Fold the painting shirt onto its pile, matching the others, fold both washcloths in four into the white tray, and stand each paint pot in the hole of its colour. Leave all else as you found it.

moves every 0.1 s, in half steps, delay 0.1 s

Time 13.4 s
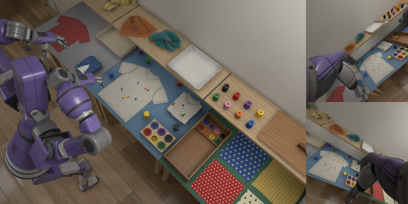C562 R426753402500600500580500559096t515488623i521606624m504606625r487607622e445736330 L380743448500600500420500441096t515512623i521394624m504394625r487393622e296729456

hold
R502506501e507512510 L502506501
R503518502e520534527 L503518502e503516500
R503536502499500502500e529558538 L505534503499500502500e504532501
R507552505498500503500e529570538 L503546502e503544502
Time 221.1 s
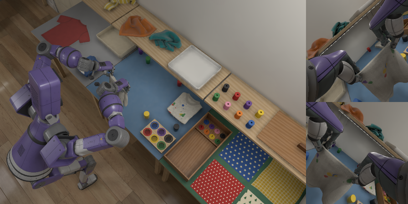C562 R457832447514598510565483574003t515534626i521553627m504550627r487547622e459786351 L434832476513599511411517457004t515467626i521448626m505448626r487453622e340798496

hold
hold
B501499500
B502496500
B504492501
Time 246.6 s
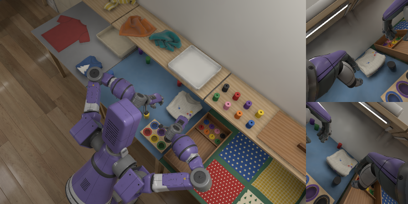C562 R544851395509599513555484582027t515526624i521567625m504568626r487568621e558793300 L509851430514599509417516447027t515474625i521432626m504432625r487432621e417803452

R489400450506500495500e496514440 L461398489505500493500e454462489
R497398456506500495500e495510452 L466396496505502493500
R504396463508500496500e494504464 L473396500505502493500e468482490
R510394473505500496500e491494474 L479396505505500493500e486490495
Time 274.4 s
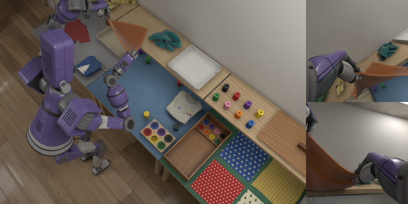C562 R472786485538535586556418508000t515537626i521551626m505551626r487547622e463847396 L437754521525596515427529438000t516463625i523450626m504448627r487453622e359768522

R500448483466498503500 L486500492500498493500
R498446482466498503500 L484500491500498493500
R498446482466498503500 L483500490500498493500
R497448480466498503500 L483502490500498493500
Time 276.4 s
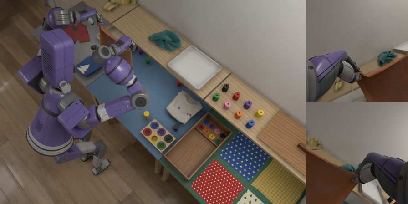C562 R470755466531588535559453566000t515537626i521551626m505551626r487547622e486774399 L428755509544588517437544436000t516463625i523450626m504449627r487453622e350773524

hold
hold
hold
hold
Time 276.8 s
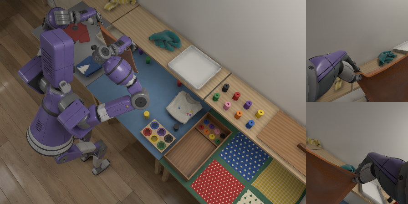C562 R470755466531588535559453566000t515537626i521551626m505551626r487547622e486774399 L428755509544588517437544436000t516463625i523450626m504449627r487453622e350773524

hold
hold
hold
hold
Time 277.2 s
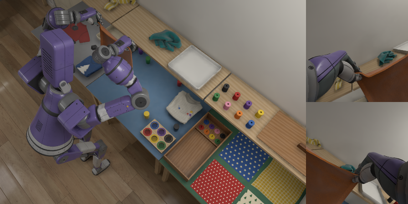C562 R470755466531588535559453566000t515537626i521551626m505551626r487547622e486774399 L428755509544588517437544436000t516463625i523450626m504449627r487453622e350773524

hold
hold
hold
hold
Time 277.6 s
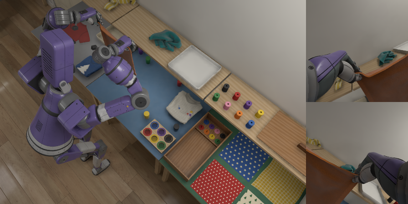C562 R470755466531588535559453566000t515537626i521551626m505551626r487547622e486774399 L428755509544588517437544436000t516463625i523450626m504449627r487453622e350773524

hold
hold
hold
hold
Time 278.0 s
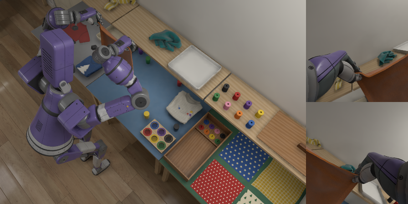C562 R470755466531588535559453566000t515537626i521551626m505551626r487547622e486774399 L428755509544588517437544436000t516463625i523450626m504449627r487453622e350773524

hold
hold
hold
hold
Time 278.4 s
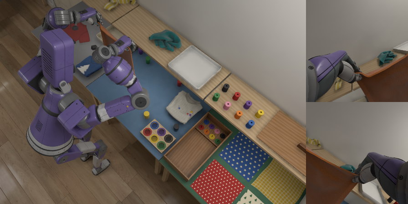C562 R470755466531588535559453566000t515537626i521551626m505551626r487547622e486774399 L428755509544588517437544436000t516463625i523450626m504449627r487453622e350773524

hold
hold
hold
hold
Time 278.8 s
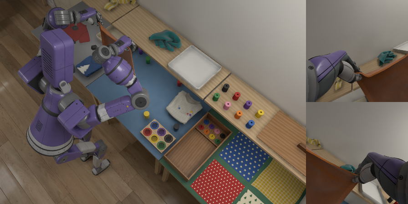C562 R470755466531588535559453566000t515537626i521551626m505551626r487547622e486774399 L428755509544588517437544436000t516463625i523450626m504448627r487453622e350773524

hold
hold
hold
hold
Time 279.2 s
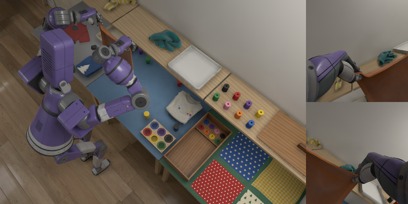C562 R470755466531588535559453566000t515537626i521551626m505551626r487547622e486774399 L428755509544588517437544436000t516463625i523450626m504449627r487453622e350773524

hold
hold
hold
hold
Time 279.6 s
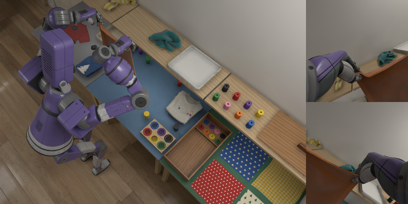C562 R470755466531588535559453566000t515537626i521551626m505551626r487547622e486774399 L428755509544588517437544436000t516463625i523450626m504449627r487453622e350773524

hold
hold
hold
hold
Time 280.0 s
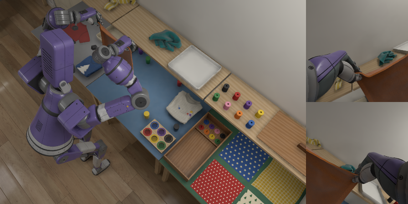C562 R470755466531588535559453566000t515537626i521551626m505551626r487547622e486774399 L428755509544588517437544436000t516463625i523450626m504449627r487453622e350773524

hold
R508518503498500503500e507502483 L506518502497500500500
R514540505495500504500e512506467 L514540505496502502500
R523564506493500507500e514516453 L523564506492502504500e490536507
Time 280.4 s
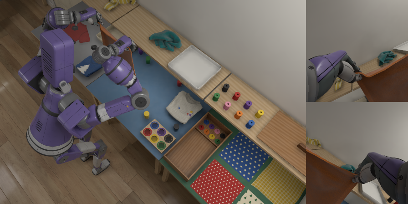C562 R470756466530589535559454566000t515537626i521551626m505551626r487547622e486774398 L428756509544588517437544436000t516463625i523450626m504448627r487453622e350774524

R526576509491500509500e513518448 L527576507490502503500e487542508
R529584508490500510500e513524448 L527584510489502505500
R529584508490500507500e509534467 L527586510489502505500
R527582510490500507500e509540474 L527584510489502505500
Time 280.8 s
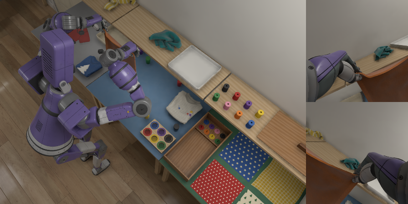C562 R475771467526592529561461569000t515537626i521551626m505551626r487547622e489778388 L433771510542590511435538434000t516463625i523450626m504449627r487453622e348782526

R526584511491500509500e507546480 L525586510490502503500
R526590509493500507500e505550479 L525590510490502503500
R524586507494500505500e503548478 L523586509
R524584507 L521584508494502501500
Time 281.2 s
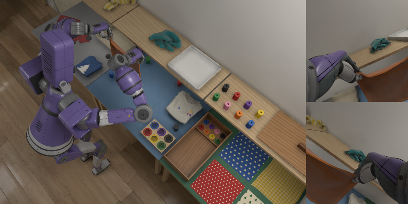C562 R481789469521595524563469571000t515537626i521551626m505551626r487547622e490787384 L438789512539592504433532433000t516463625i523450626m504449626r487453622e346792526

R524586507498500503500 L521586508
R521588508498500503500 L520588510494500501500
R521588508496500502500 L522588511
R522586511496500502500 L521584512497500500500
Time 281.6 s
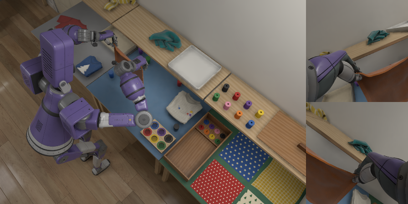C562 R485806470518596521564472572000t515537626i521551626m505551626r487547622e490796379 L443806514539592500432529433000t516463625i523450626m504449626r487453622e344802525

R522584513 L522584513497502500500
R523586516 L523586516e494534491
R524584517 L523584519
R521568515 L519568518
